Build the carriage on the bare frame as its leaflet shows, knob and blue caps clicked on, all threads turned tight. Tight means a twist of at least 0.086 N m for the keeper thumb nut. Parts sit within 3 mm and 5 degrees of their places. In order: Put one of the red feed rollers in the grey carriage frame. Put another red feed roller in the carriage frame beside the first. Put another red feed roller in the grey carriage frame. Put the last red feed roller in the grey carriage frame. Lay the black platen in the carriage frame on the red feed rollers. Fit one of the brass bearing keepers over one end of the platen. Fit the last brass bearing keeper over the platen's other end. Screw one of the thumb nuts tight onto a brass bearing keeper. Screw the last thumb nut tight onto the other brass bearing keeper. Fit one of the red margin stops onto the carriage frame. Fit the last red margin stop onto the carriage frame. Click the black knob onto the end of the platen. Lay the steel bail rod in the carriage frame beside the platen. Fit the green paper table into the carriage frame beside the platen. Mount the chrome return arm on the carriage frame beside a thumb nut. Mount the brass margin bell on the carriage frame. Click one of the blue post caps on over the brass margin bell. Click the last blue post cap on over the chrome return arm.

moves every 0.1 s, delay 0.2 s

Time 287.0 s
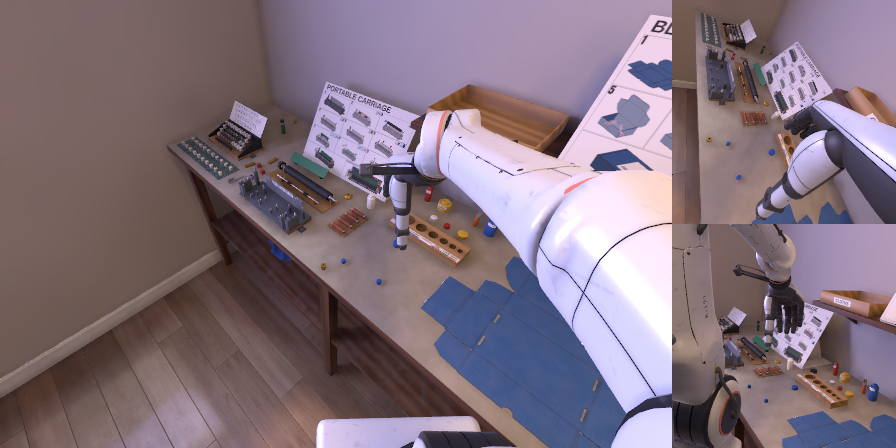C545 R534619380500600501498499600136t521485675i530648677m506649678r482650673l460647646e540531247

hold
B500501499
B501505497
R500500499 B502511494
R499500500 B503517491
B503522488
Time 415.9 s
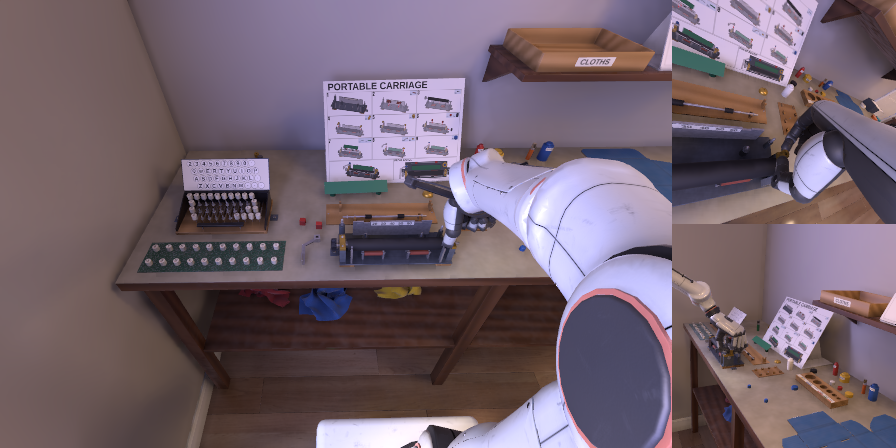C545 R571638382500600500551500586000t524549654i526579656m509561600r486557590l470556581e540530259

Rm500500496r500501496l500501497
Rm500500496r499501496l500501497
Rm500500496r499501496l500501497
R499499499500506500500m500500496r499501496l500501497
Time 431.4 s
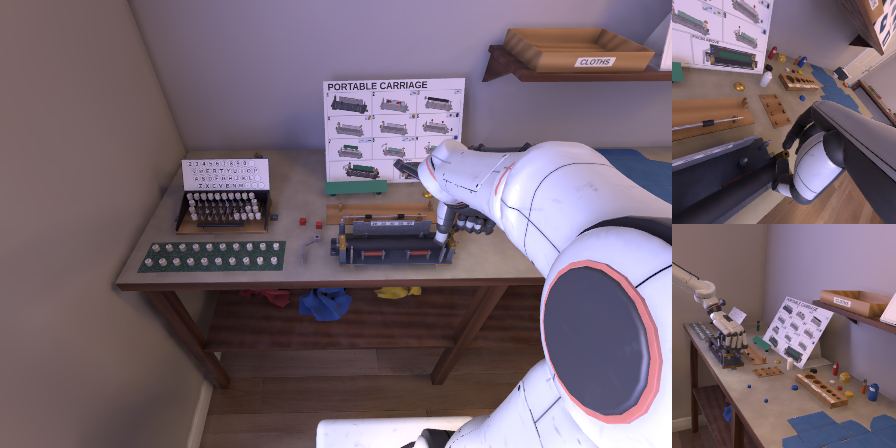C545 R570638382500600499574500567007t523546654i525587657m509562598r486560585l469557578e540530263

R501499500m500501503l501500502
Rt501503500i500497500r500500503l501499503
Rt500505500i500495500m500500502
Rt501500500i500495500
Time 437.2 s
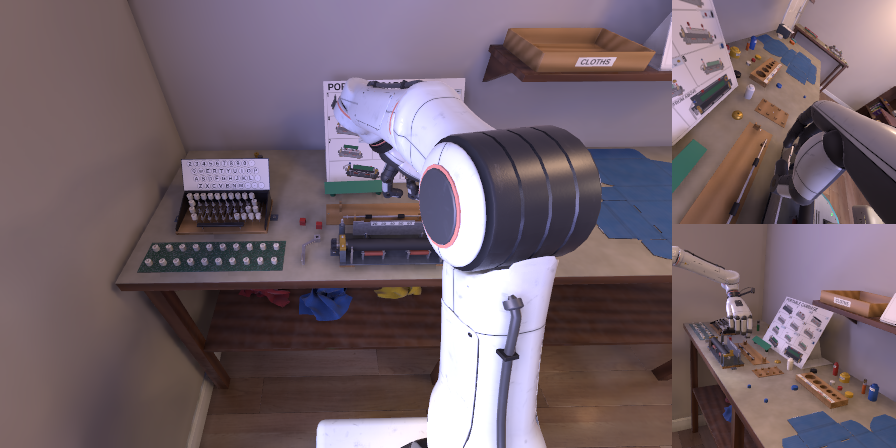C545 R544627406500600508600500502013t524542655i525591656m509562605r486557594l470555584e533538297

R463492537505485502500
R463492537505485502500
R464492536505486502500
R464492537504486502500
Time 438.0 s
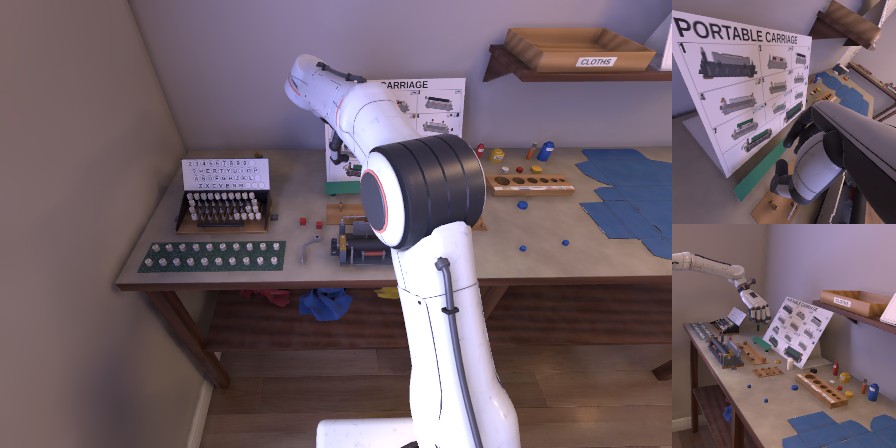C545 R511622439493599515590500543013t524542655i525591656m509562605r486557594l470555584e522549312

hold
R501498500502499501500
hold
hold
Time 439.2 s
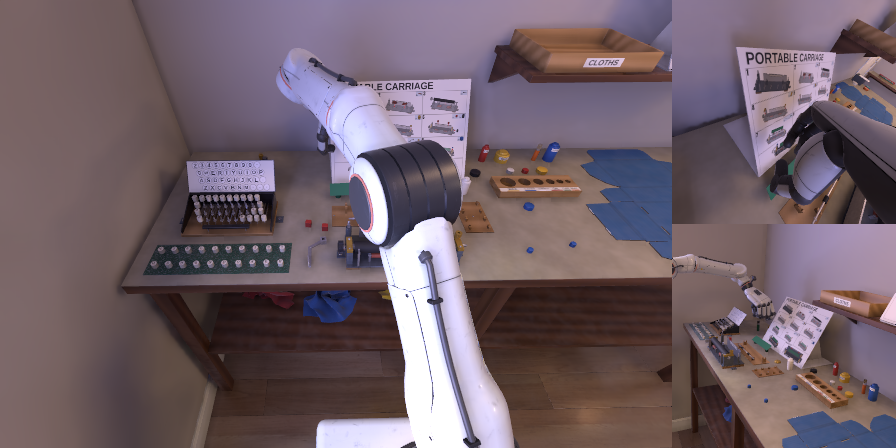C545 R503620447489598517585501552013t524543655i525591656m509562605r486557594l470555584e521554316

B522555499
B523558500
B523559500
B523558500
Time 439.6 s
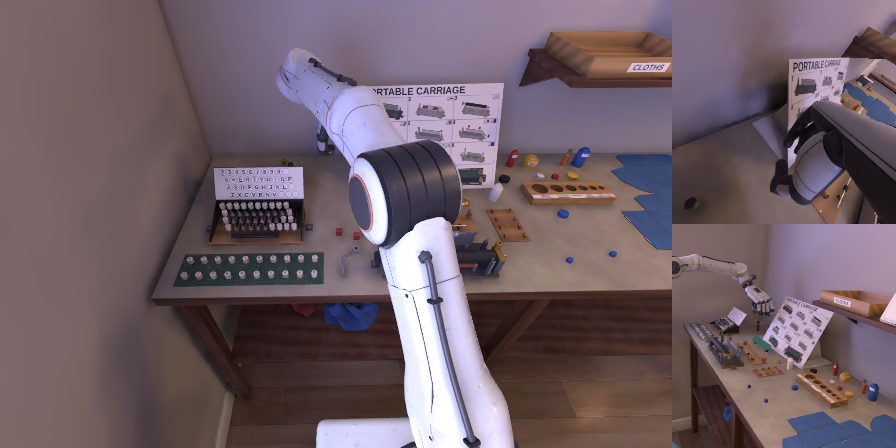C545 R503620447489598517585500552013t524542655i525591656m509562605r486557594l470555584e520554317

B522555500
B520550500
B517542499
B514534499
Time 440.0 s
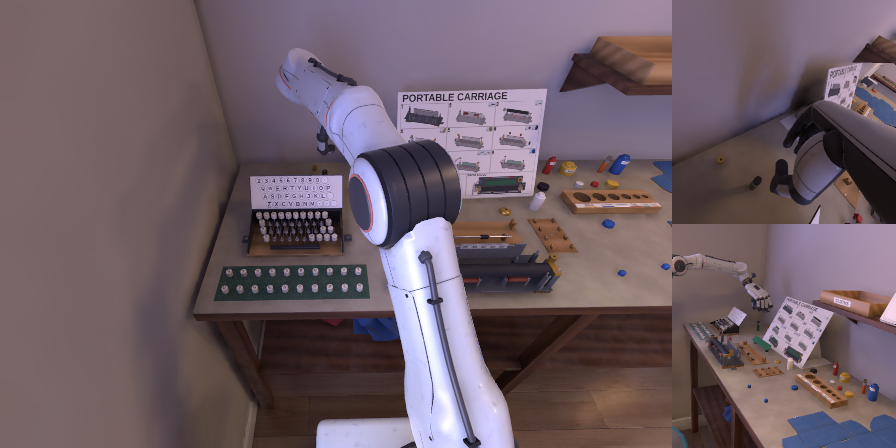C545 R503620446489598517586500552013t524542655i525591656m509562605r486557594l470555584e520554317

B510524500
B506513500
hold
hold
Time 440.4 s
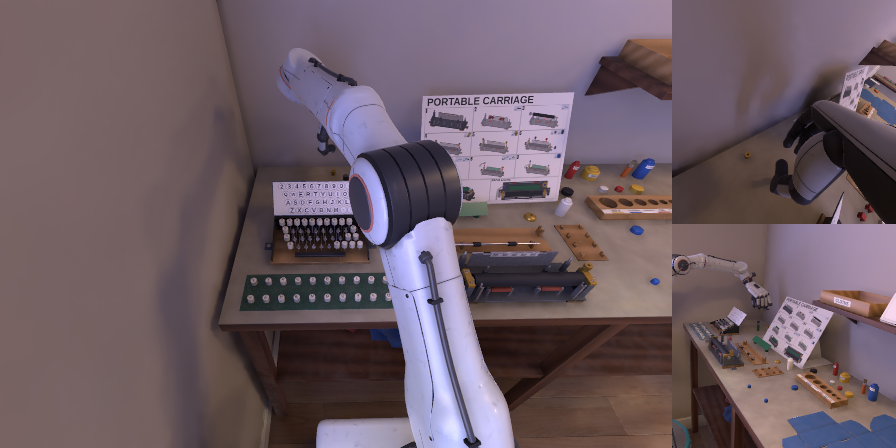C545 R503620446490598517586500552013t524542655i525591656m509562605r486557594l470555584e520553317

hold
hold
hold
hold
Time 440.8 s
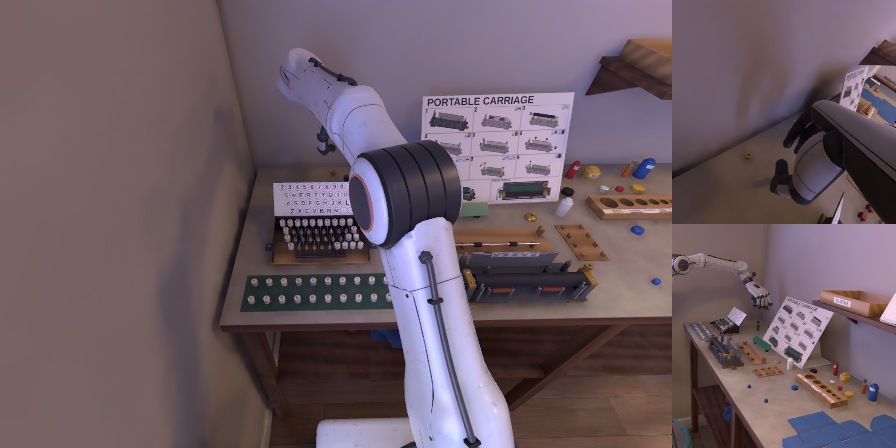C545 R503620447489598517586500552013t524542655i525591656m509562605r486557594l470555584e520554317

hold
R500516508500501500500
R498533518501502500500
R497542522
R497540522501502501500
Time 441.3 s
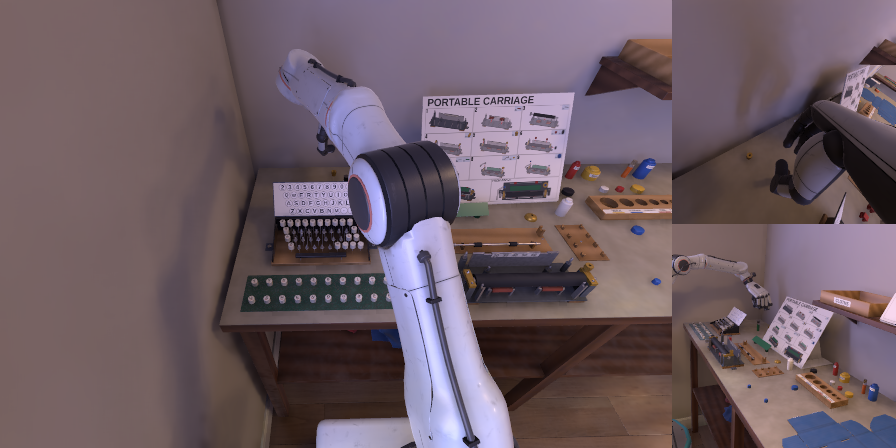C545 R503622448489598518586500551013t524542655i525591656m509562605r486557594l470555584e519555319

R498538521502502501500
R498537520502502500500
R499522512
hold
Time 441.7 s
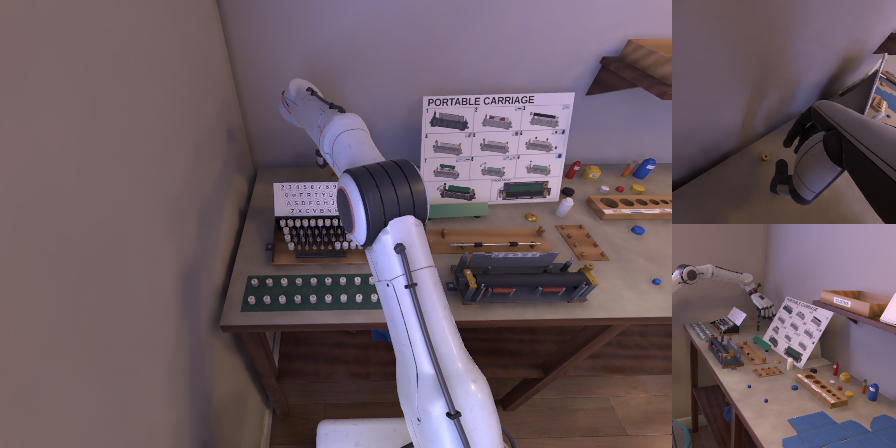C545 R501641458489598518587500549013t524542655i525591656m509562605r486557594l470555584e516568329

hold
hold
hold
hold
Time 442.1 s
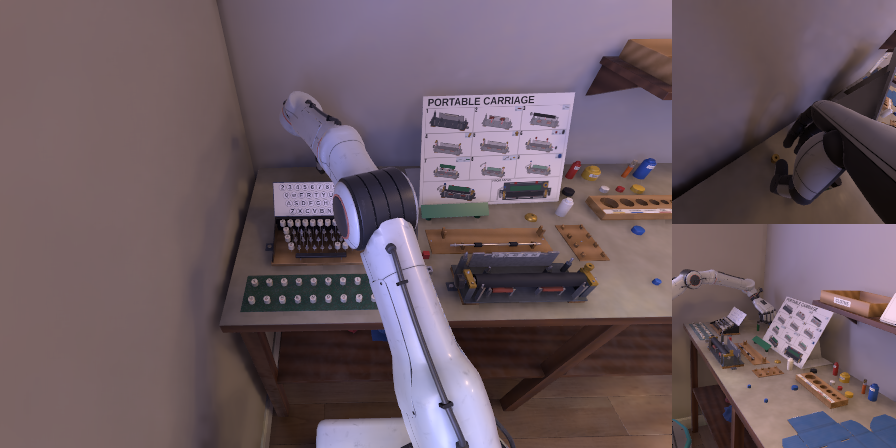C545 R501646461490598519588500548013t524543655i525591656m509562605r486557594l470555584e515573332

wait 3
R499506502
R497514504
R498516503
R500512501
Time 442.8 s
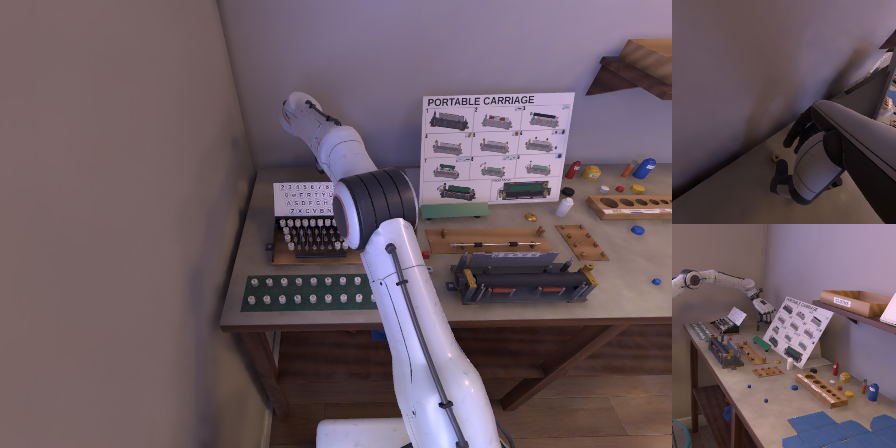C545 R500647462490598520588500548013t524543655i525591656m509562605r486557594l470555584e515574332

R501508500500500501500
R501507499
hold
hold
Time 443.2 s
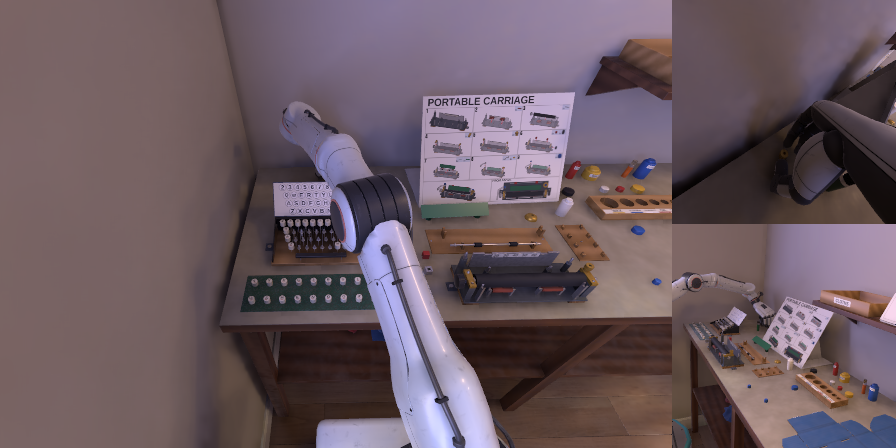C545 R499654463489598519588500548013t524543655i525591656m509562605r486557594l470555584e514577334

R501501499
R501502499
Rt501500500
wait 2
R501499500
R501497500t500500501i499500501
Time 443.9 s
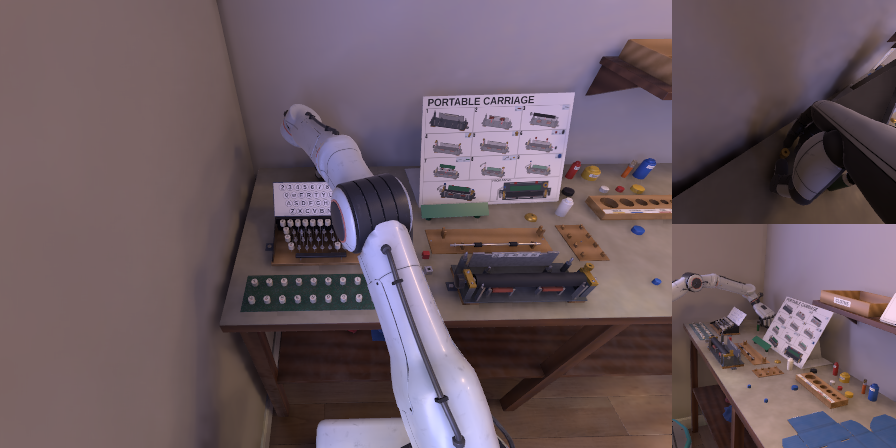C545 R499655463489598519588500548012t524543654i525590656m509562605r486557594l470555584e514577334

R501497500
hold
R501498499
hold
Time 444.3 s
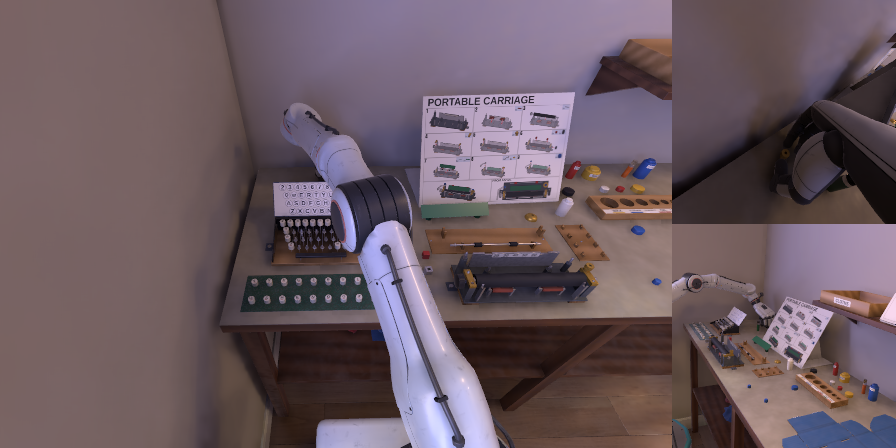C545 R499654463489598519588500548012t525543655i524591657m509562605r486557594l470555584e514578334

Rt500503500i501496500
Rt500505500i501494500
hold
Rt500503500i501494500
Rt500502500i501494500
Rt500502500i501494500
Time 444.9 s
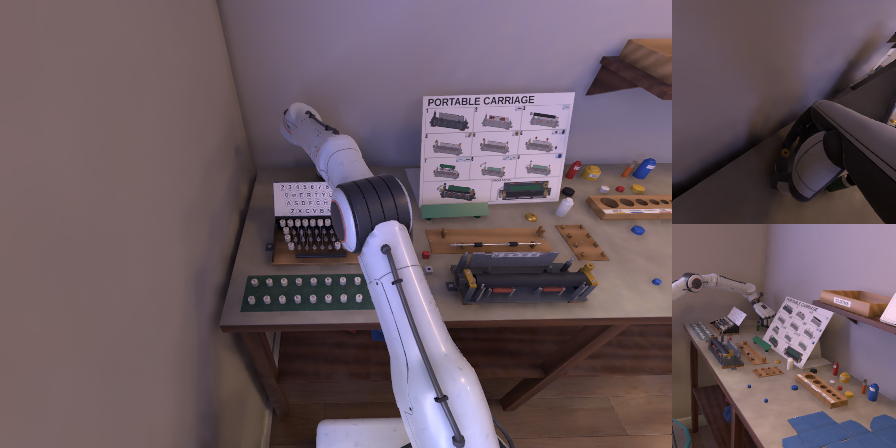C545 R499654463489598519588500548005t525547655i525585657m509562605r486557594l470555584e514577334

Rt500500499i500498499
Rt500504497i500496496m500500497r500500497l500500498
Rt501508496i501493495m500499495r500500496l501501496
Rt501509496i502492496m500500495r500500496
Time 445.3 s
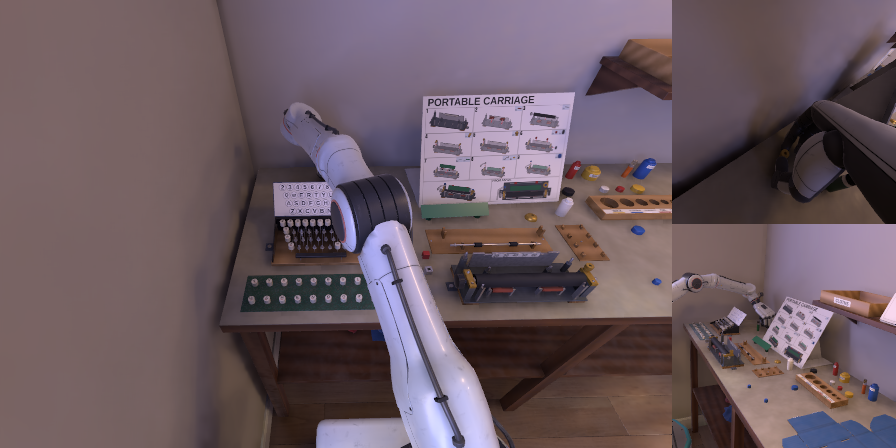C545 R499654463489598519588500548003t525547655i526581657m509562605r486557594l470555584e514577334

Rt501509496i502491496m500500495r500500496l501501496
Rm500500496r500500496l501501497
Rt501509497m500500496r500501496l501501497
Rm500500496r500501496l500501497
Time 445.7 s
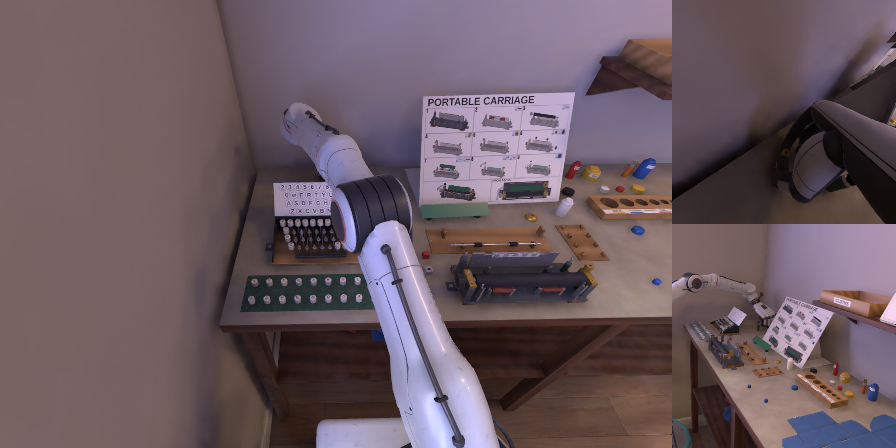C545 R499654463489598519588500548001t525549653i527580656m509562598r486557588l470557578e514577334

Rm500500496r500501496l500501497
R501497499m500500496r500501496l500501497
R501489496m500501496r500501496l500501497
R501479493
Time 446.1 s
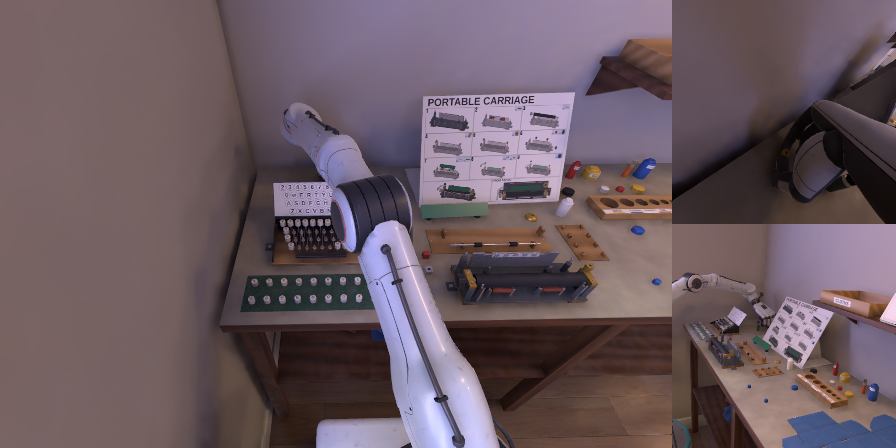C545 R499654463489598519588500548001t525549654i527580656m509562593r486558584l470558575e514577334

R501467487m500502498r499502498
R501461481
R502456478
R502457478
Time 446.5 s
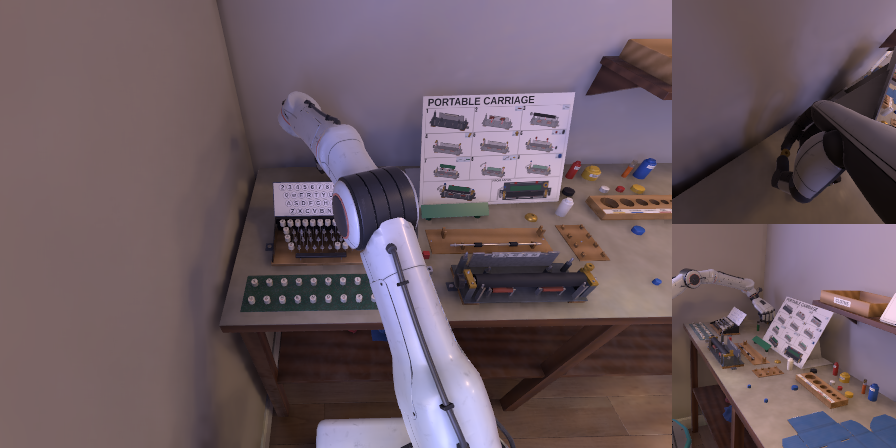C545 R499644459489597520588500548002t525549654i527580656m509564589r486560580l469559573e515572331

R502458479
R501458479
R501460476
R501462471499498500500
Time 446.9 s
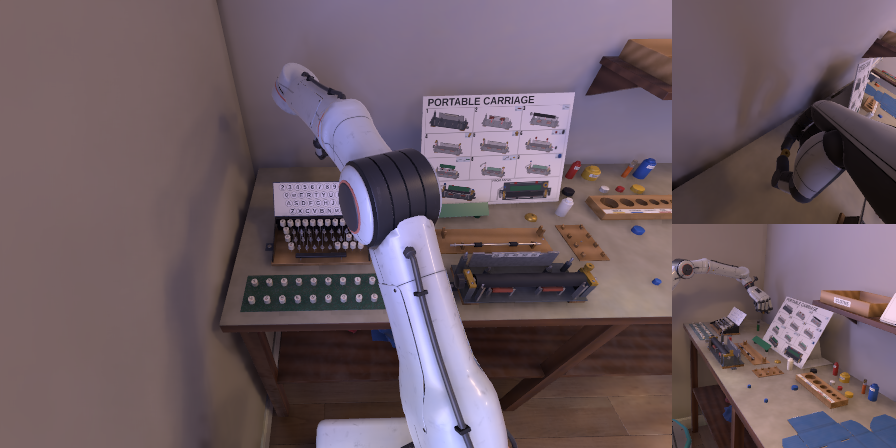C545 R500623449489597520588500548002t525549654i527580656m509564589r485560580l469559573e517557320

R501472462499494500500
R501483453499490500500
R501492448499488499500
R501497447499488500500
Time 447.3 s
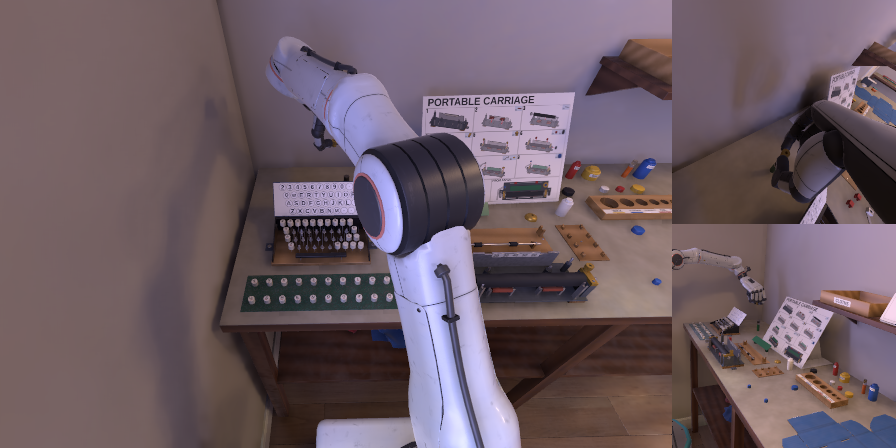C545 R500612436488597519584500553002t525549654i527580656m509564589r485560580l469559573e521547309

R500499446498487500500
R500500445498487500500
R500499445498487500500
R501500447498487500500
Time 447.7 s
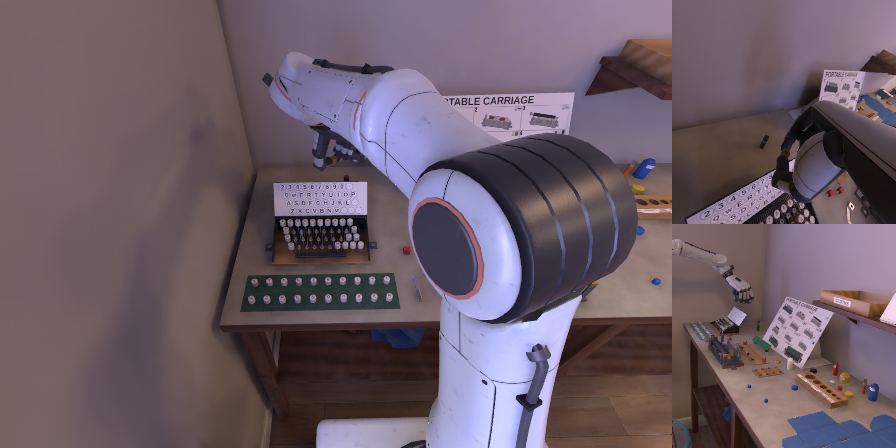C545 R499611413485598516572500569002t525549654i527580656m509564589r485560580l469559573e529534286

R501501448498487500500
R500505450498488500500
R500516462499491500500
R500527476499494500500
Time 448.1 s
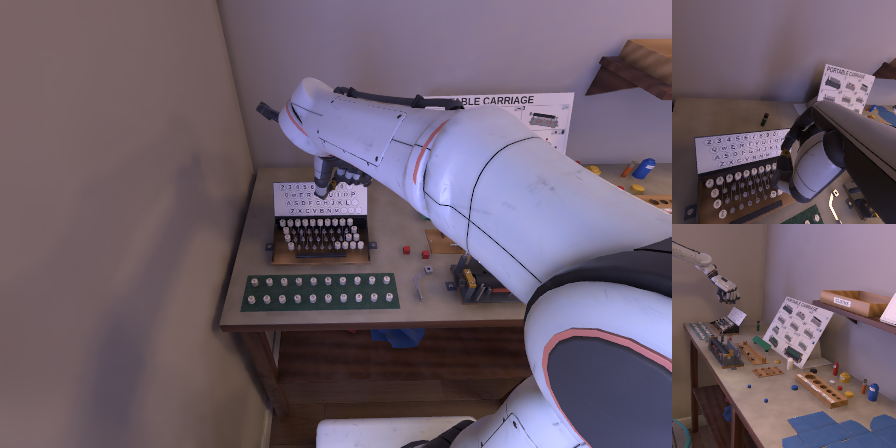C545 R499611390483598512557500582002t525549654i527580656m509564589r485560580l469559573e539530263

R500533489
R501530497
R501519500
hold
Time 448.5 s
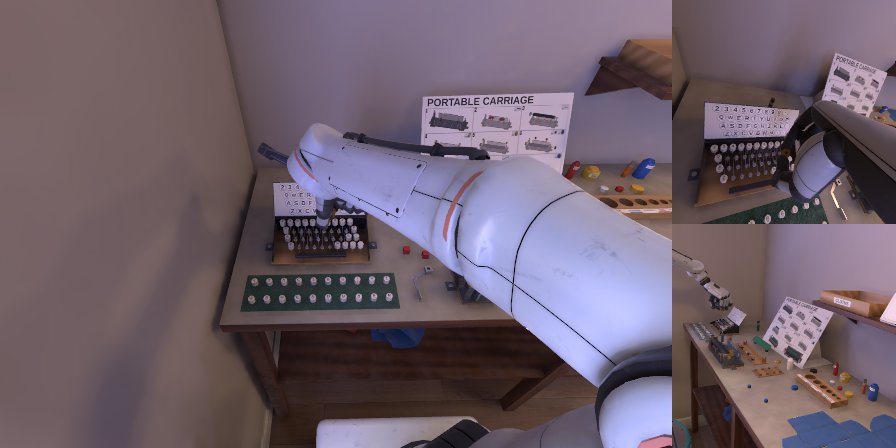C545 R499623381482598511551500586002t525549654i527580656m509564589r485560580l469559573e543530255

hold
R501499499
B500499500
B498494500
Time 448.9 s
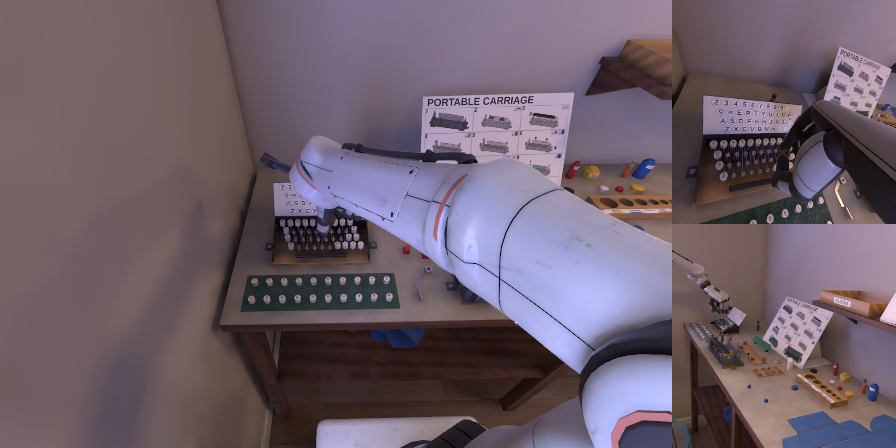C545 R499626381482598510551501586002t525549654i527580656m509564589r485560580l469559573e542530257

B494485500
B490474501
B486464501
B483455501
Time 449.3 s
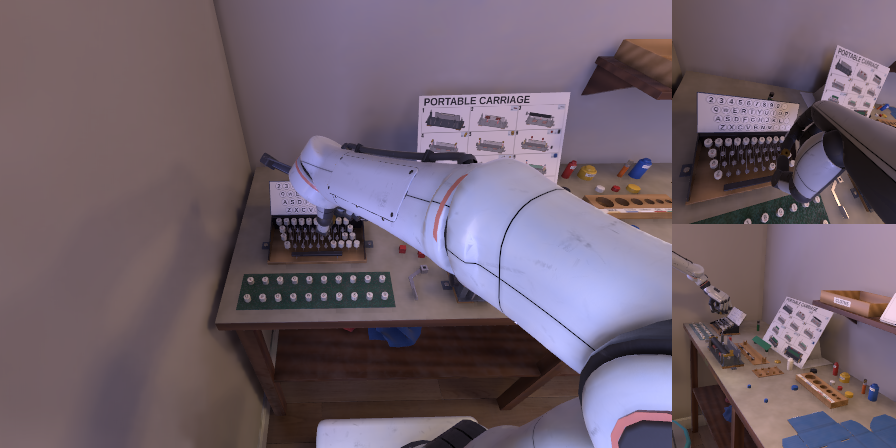C545 R499627380482598510551500586002t525549654i527580656m509564589r485560580l469559573e541530257

B480448501
B479444501
B477441501
B477440501
